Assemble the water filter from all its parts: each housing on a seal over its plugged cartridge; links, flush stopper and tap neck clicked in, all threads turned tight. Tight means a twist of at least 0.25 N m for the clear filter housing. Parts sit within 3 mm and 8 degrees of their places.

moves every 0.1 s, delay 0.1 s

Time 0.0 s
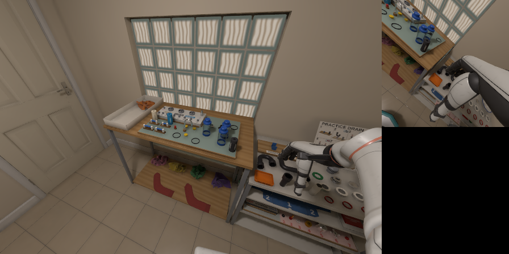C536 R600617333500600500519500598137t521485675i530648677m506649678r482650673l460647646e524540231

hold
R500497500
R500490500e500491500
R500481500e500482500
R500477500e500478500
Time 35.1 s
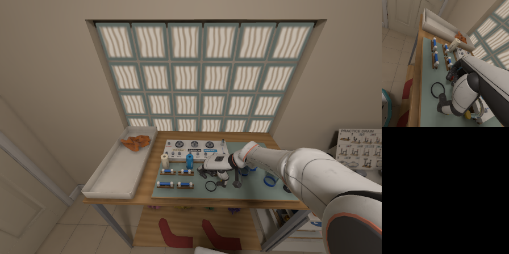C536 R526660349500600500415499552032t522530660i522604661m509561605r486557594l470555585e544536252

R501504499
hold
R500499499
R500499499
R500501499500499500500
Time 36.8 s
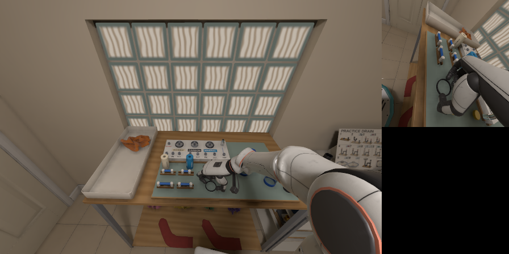C536 R526668349502600500414502552032t522530660i522604661m509561605r486557594l470555585e545537259

R500499499
hold
hold
hold
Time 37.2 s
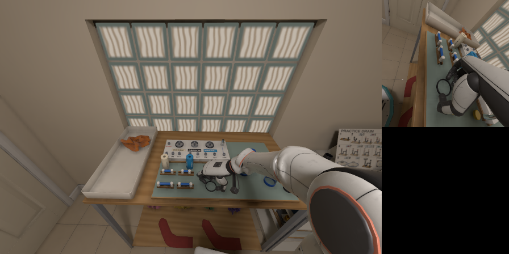C536 R526668349501600500414501552032t522530660i522604661m509561605r486557594l470555585e545537259

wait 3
R501501499
R500503499t501502496i501497496
Rt501504495i501495496
R501502499
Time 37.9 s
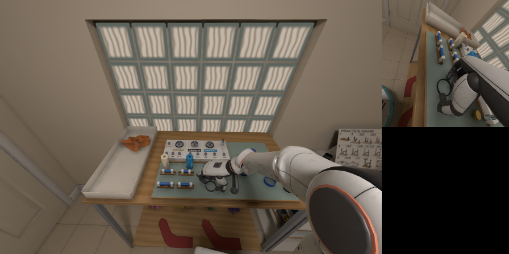C536 R526669349501600500414501552030t522531658i523603659m509561605r486557594l470555585e545537259

Rt500500502i500499501l500500499
Rt499502503i500496501m500500496r500500496l500500497
Rm500500495l501500496
R501500499t500504499i501496498r500500496l501501496
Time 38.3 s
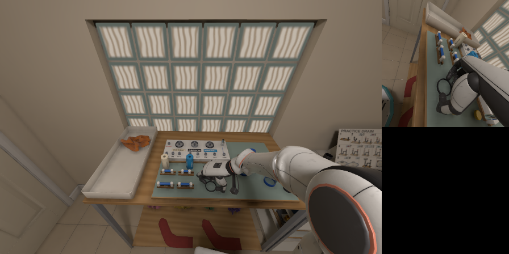C536 R526669349501600500414501552030t522531659i523602659m509561603r486557592l470555583e545537259

R501500499m500500495r500500496l501501496
Rm500500496r500500496l501501496
R500499500m500500496r500501496l500501497
R500498500m500500496r500501496l500501497
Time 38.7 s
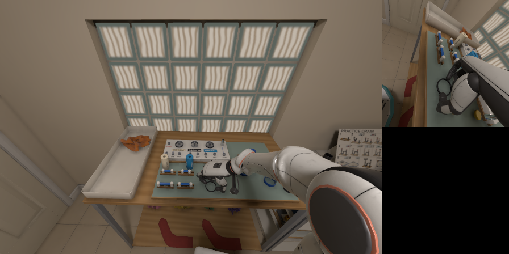C536 R526669349502600500414502552030t523531658i523602658m509562597r486557587l470556578e545537259

hold
R501498499m500501497r499501497l500501497
hold
hold
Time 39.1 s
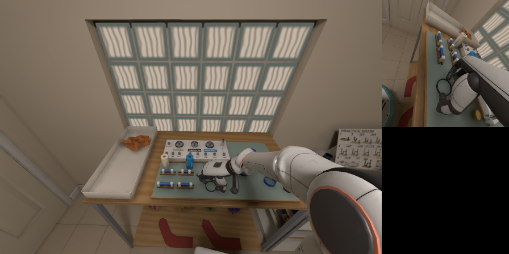C536 R526668349502600500414502552030t522531658i523602658m509562593r486558583l470558575e545537259

R500499500m500501499r500502499
hold
hold
hold
R500487499
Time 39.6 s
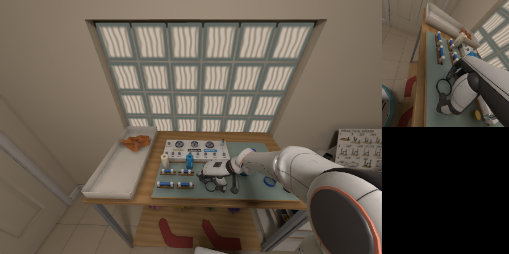C536 R526668349502600500414502552031t522531658i523602658m509563592r486560582l469558574e545537259

R500472501
R499460507500501500500
R496456515500503500500
R492460530500506500500
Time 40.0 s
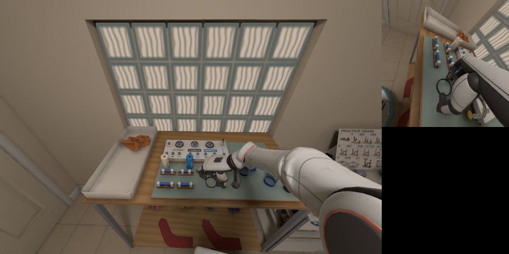C536 R526658350502600500415501552031t522531658i523602658m509563592r486560582l469558574e544536252

R489469541499509500500
R488476547499510500500
R487479549501510501500
R486484549501510501500
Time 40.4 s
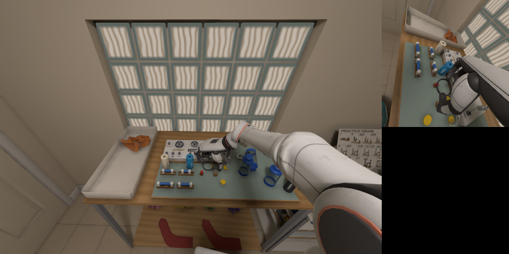C536 R521643366502600498422503562031t522531658i523602658m509563592r486560582l469558574e544537256

R486490550501511500500i500497500
R486498551502511500500
R486506551502511500500t501505498i500497499
R486513551502511500500
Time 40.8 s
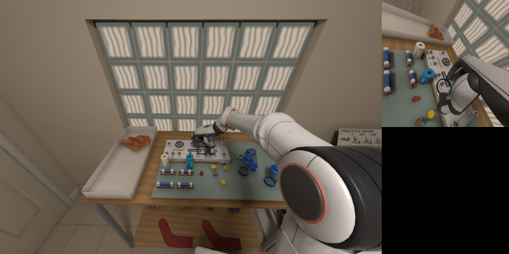C536 R515639388502600497433503574031t522531658i523602658m509563592r486560582l469558574e543539271

R487519549503511500500
R488521546503510500500
R488522543503509500500
R491521531503507500500
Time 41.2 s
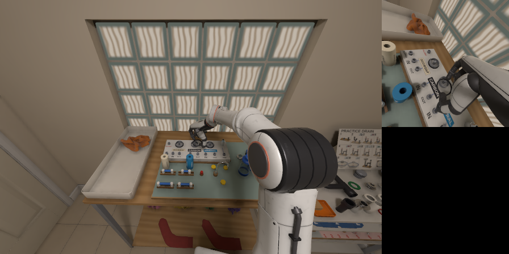C536 R510645407502600497444503583030t523532657i523603658m509563592r486560582l469558574e540547290

R496518517502504500500
R499510506
hold
hold
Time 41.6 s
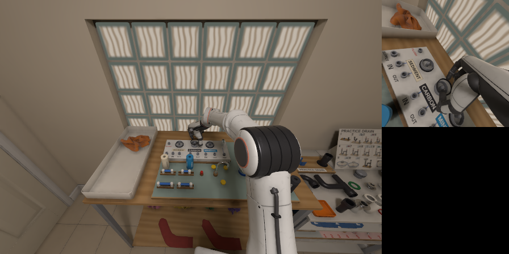C536 R506653419502600498452503588030t523532657i523603658m509563592r486560582l469558574e538552298

hold
R501501498500500502500
R502501498500500504500
R502502499500500504500
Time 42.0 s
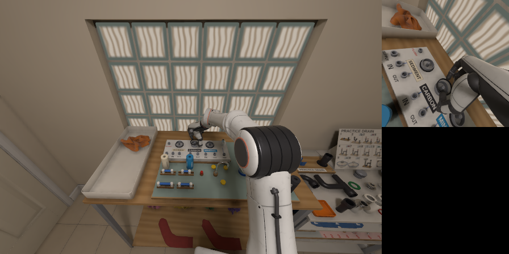C536 R506654419501600499452502587030t523532657i523603658m509563592r486560582l469558574e538552298

R502501499499500504500
R501502499499501504500
R501501499499501504500
R501503498499500504500
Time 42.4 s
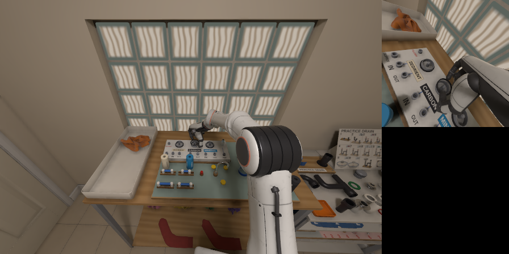C536 R506655419495600498452500588030t523532657i523603658m509563592r486560582l469558574e539553299

R501505498
R501508498
R501511498499500501500
R501514498
